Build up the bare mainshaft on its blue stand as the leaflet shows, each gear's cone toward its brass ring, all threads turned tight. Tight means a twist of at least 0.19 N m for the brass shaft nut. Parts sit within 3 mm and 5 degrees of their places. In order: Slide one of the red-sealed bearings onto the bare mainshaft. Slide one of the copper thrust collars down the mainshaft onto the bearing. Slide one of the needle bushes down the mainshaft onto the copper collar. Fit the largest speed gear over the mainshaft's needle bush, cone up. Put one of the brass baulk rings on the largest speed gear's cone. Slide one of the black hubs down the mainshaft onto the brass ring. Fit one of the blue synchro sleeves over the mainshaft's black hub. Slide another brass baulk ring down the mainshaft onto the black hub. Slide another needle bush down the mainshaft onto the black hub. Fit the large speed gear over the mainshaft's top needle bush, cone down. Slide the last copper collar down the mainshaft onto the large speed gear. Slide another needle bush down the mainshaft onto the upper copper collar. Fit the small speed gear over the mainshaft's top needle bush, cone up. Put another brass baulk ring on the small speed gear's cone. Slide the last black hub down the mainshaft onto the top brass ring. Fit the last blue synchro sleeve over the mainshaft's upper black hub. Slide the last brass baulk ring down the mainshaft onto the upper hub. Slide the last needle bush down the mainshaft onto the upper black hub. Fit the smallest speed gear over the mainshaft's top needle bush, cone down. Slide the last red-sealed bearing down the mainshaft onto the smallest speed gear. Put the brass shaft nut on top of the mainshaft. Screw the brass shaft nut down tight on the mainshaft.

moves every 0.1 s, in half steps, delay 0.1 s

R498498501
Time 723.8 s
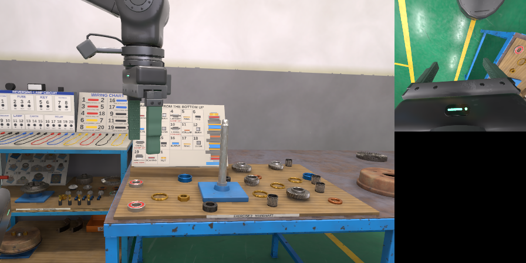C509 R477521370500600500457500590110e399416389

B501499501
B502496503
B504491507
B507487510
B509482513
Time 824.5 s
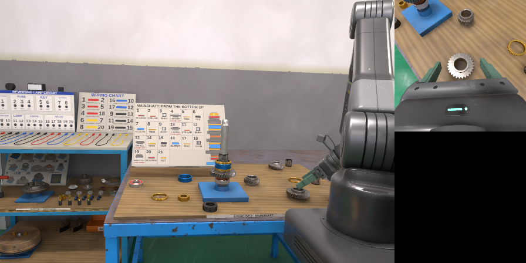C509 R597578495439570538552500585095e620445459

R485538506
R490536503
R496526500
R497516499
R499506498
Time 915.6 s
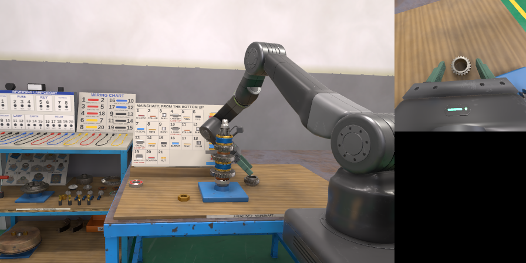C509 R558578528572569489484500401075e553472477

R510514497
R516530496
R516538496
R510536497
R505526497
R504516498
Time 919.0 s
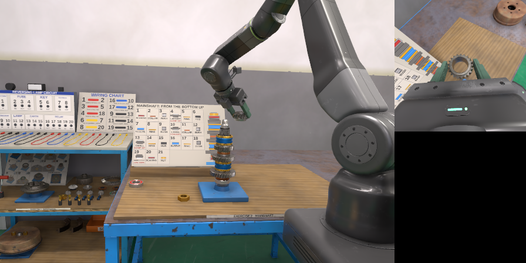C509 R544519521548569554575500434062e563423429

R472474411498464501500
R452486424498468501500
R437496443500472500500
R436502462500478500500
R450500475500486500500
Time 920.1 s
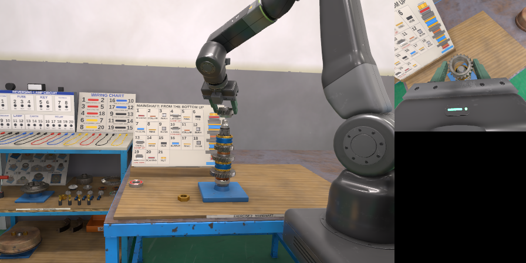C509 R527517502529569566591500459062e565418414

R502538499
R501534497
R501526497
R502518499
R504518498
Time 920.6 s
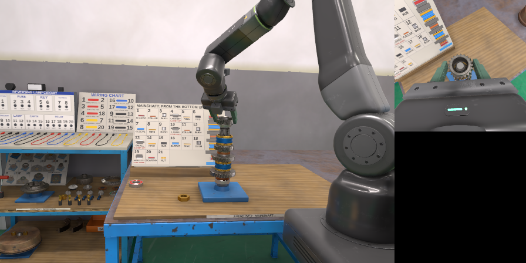C509 R527526502529569566591500459062e561420419

R504526498
R501530497
R501530497
R501522497
R504510498
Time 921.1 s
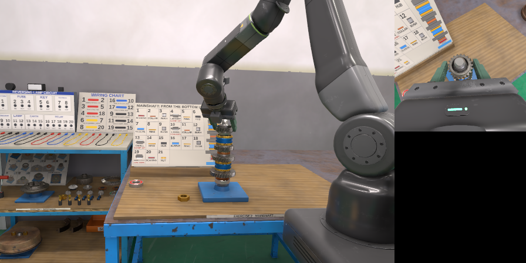C509 R527534502529569566591500459062e557423423

R504502498
hold
hold
R502500499500500500513
hold
hold
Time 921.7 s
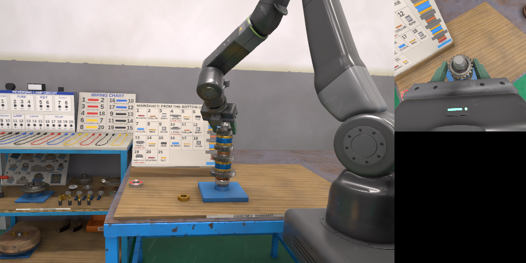C509 R527534502529569566591500459069e557423423

hold
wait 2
R491498471
R476500443500500500494
R458516427
R445540432
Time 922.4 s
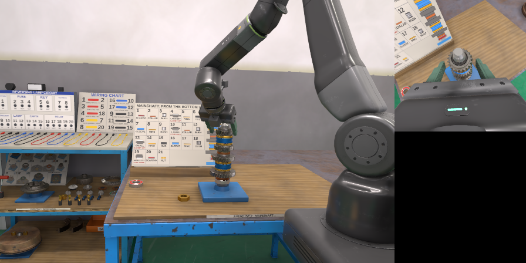C509 R524535496529569566591500459075e556422420

R434564458
R427578492498500501500
R423576521
R418568538
R414556547
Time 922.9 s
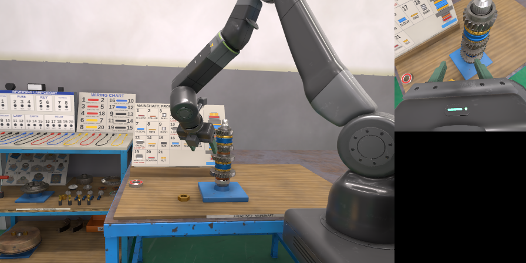C509 R504553490530569566591500459069e533436428

R411546550
R408536552
R405530551
R402526551
R400524547
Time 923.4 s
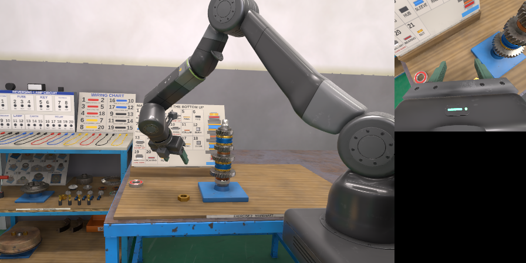C509 R479564504530570565591500459069e518456437

R398526542
R398528535
R402534526
R414536517
R433534511
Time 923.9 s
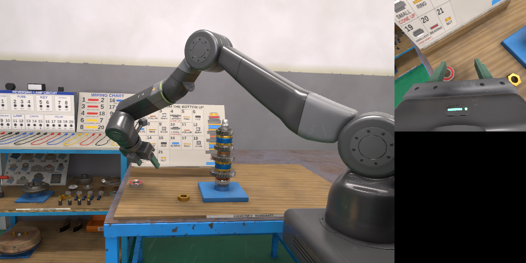C509 R455572513530570565591500459069e507475441

R451528506
R473516501
hold
hold
hold
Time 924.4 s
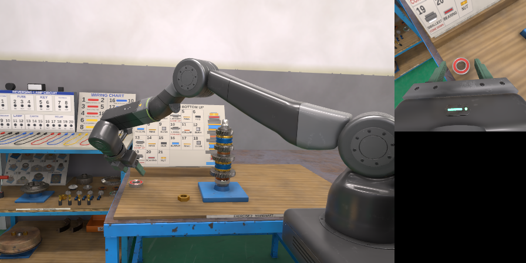C509 R443579514529570565591500459069e501490442

hold
hold
R507516508
R509536513
R509546513
R507542508
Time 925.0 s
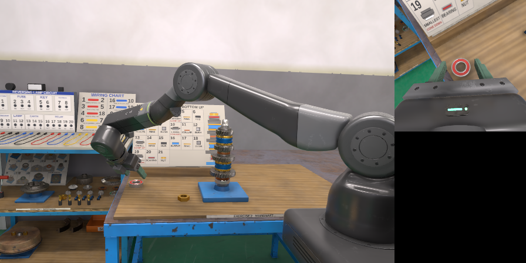C509 R445585517529570565591500459069e501494444

R504532503
R502520499
R502506499
hold
hold
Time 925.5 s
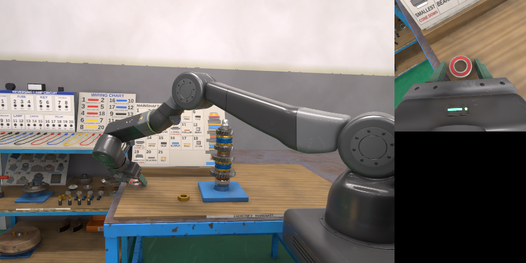C509 R445590517529570566591500459069e500498445

R501498497500500500474
hold
hold
hold
hold
hold
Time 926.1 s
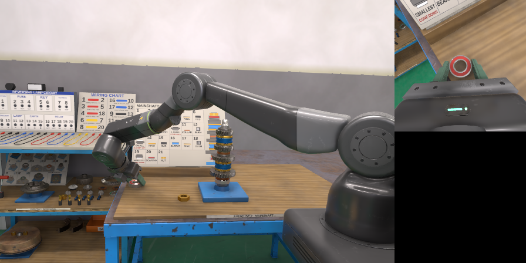C509 R445590517529570566591500459054e500498445

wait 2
R512472493
R525446487
R543424479
R562422471
R573420467
R578422467
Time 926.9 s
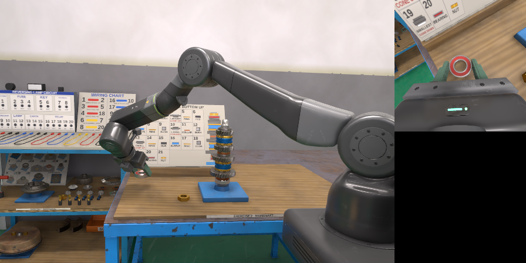C509 R455575512528570566592500460054e507473441

R580424468
R581424470
R582422471
R581422474
R579420478
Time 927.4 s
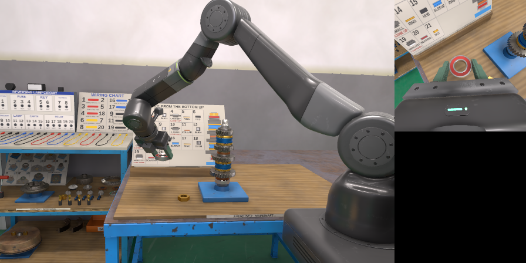C509 R476556504529570566592500460054e523448434

R578420480
R578418485
R578416489
R579414494
R577416499
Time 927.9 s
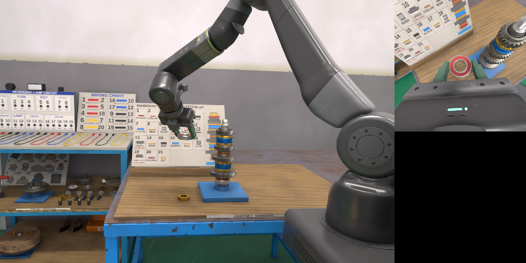C509 R494537501529570566592500460054e538433427

R580420505
R583428507
R585448506
R584470504
R571494500
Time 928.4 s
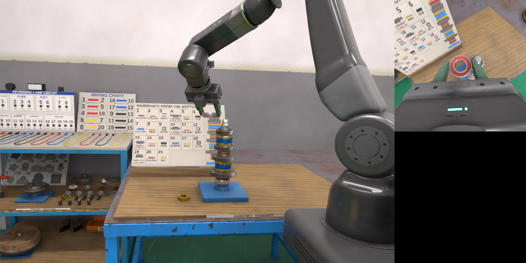C509 R516519502529570566591500460054e558420418

R554506496
R531508494
hold
hold
hold
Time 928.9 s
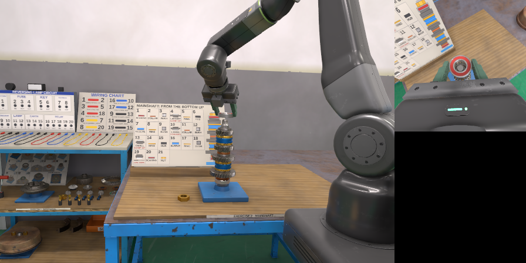C509 R527519502529570566591500460054e565418415

R499514498502500499500
R499530498
R501538497
R503534496
R501524497
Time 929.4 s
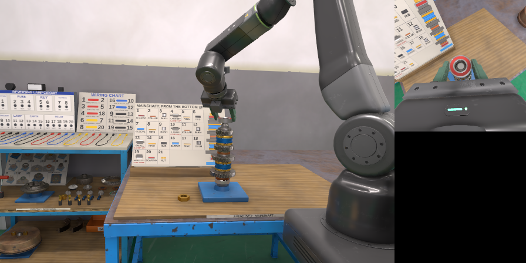C509 R527524502530569566591500459054e562419418

R502514499
hold
hold
hold
R501498497500500500515
hold
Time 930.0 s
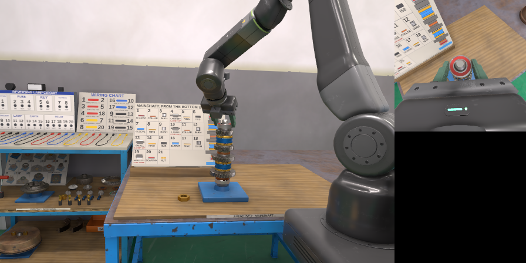C509 R527528502529569566591500459054e560421420

hold
hold
hold
hold
R494490476501494502500
R483482457503486501500
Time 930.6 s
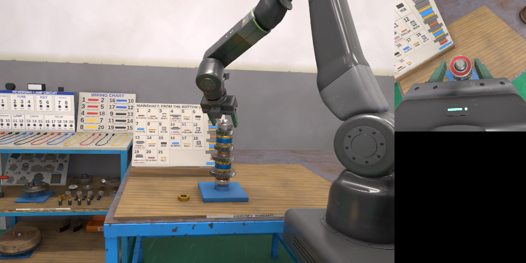C509 R526528501529569566592500460069e560421420

R479478448507476501500
R480484451511470499500
R482488455512466498500
R482492458511464499486
R482494458509462500500
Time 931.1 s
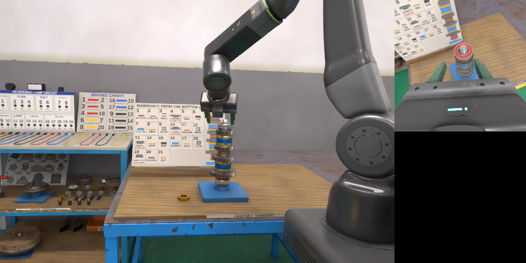C509 R521524489512563577599501484069e565416409

R482496458509462500500
R482498458509462500500
R483502459506464499500
R481504460504464500500
R479506461504462498500
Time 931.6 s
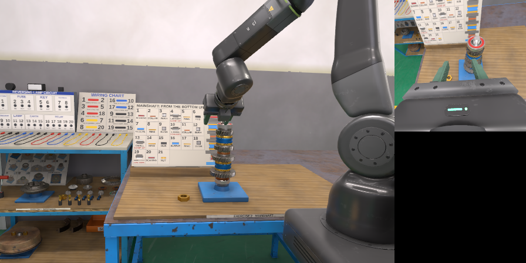C509 R515524477482557580598500522055e572414399

R479508461504462498500
R479510461501462497500
R477514462498462496500
R477518467497462495500
R477524469496462493500
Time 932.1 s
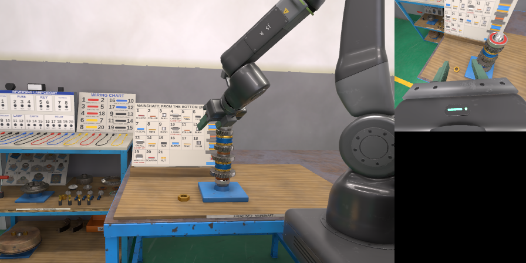C509 R509527467457558569584497554055e574413397

R476526472493464492500
R476532477493464490500
R474536482492466489500
R476540490491468487500
R478540498491470487500
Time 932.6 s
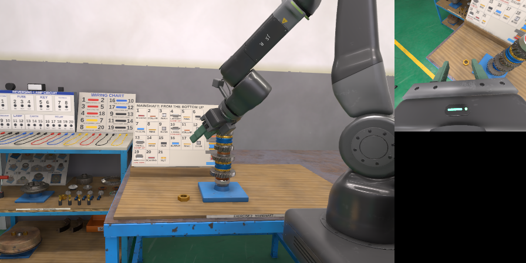C509 R502536461444567549562495578055e568414401

R480542504489472483500
R481546510488472482500
R481548515487472480500
R484548520488472477500
R488548525488472477500
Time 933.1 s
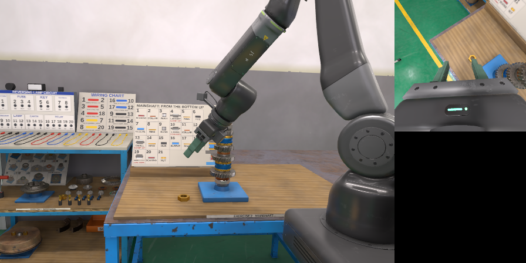C509 R496549464447581526538496592055e556420412

R489548526489472476500
R490546528491474475500
R491544530493476474500
R492544532494476472500
R495544532495476471500
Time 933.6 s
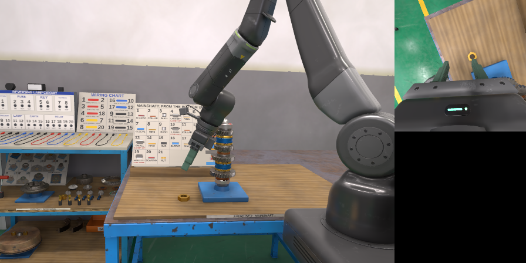C509 R493561472464593507514498599055e543429425

R495546532497478470500
R498546533497480470500
R498548533499482469500
R499548532501482468500
R498548526502486474500
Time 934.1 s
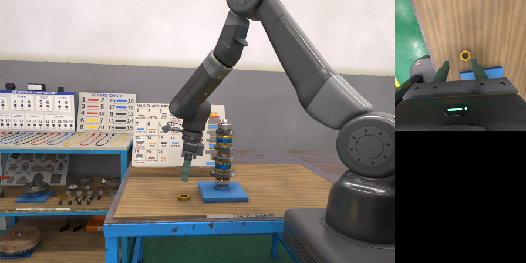C509 R492574481492600500495499600055e529443434

R499546519500494484500
R500532509498498492500
hold
hold
hold
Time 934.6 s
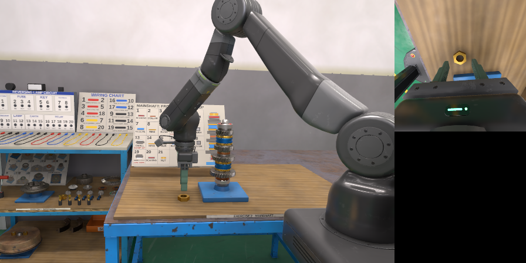C509 R492581484500600499491501600055e524449438

hold
R504516498
R504532498503498501500
R502542499503496501500
R501538497
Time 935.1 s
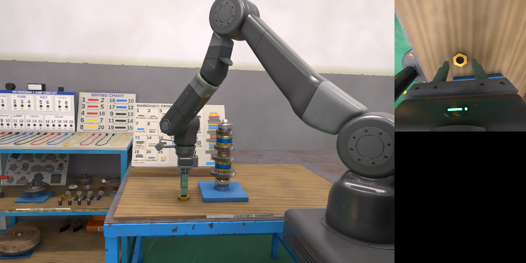C509 R492587484500600501490499599055e522453439

R501530497
R502518499500500500500
hold
R504500498
R503498496500500500468
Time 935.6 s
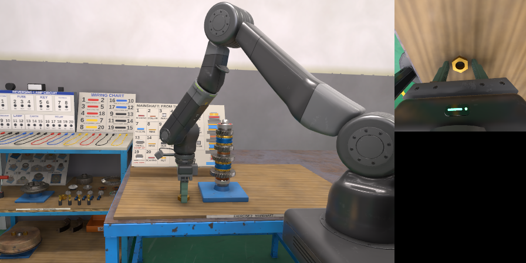C509 R492592484500600500490500599055e520456441

hold
R502498499
hold
hold
hold
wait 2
